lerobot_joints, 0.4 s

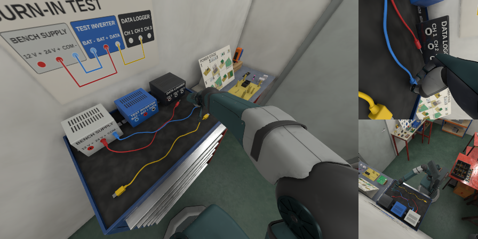R joints -65 22 93 16 -48, 352 584 980, 55 11 -83, -20 98 0, 2, tips 15 34 124, 16 58 126, 6 44 66. Torso joints 493. Base. Head 55 50. Camera -15 237 1440, 37 53 -77, 82 -57 0
{"j1.pos": -64.8, "j2.pos": 22.0, "j3.pos": 93.1, "j4.pos": 16.0, "j5.pos": -48.5, "grip.pos": 2, "thumb_x.pos": 15.2, "thumb_y.pos": 33.7, "thumb_z.pos": 124.1, "index_x.pos": 16.4, "index_y.pos": 57.5, "index_z.pos": 125.5, "middle_x.pos": 6.5, "middle_y.pos": 44.0, "middle_z.pos": 66.3, "t1.pos": 492.9, "forward.pos": 0.0, "left.pos": 0.0, "turn_left.pos": 0.0, "pan.pos": 55.0, "tilt.pos": 49.9}

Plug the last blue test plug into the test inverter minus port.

{"j1.pos": -69.3, "j2.pos": 18.3, "j3.pos": 92.6, "j4.pos": 23.7, "j5.pos": -59.8, "grip.pos": 0, "thumb_x.pos": 16.3, "thumb_y.pos": 40.7, "thumb_z.pos": 121.9, "index_x.pos": 17.1, "index_y.pos": 50.6, "index_z.pos": 123.6, "middle_x.pos": 6.5, "middle_y.pos": 45.0, "middle_z.pos": 62.6, "t1.pos": 493.0, "forward.pos": -0.3, "left.pos": 0.0, "turn_left.pos": 0.0, "pan.pos": 54.9, "tilt.pos": 49.9}
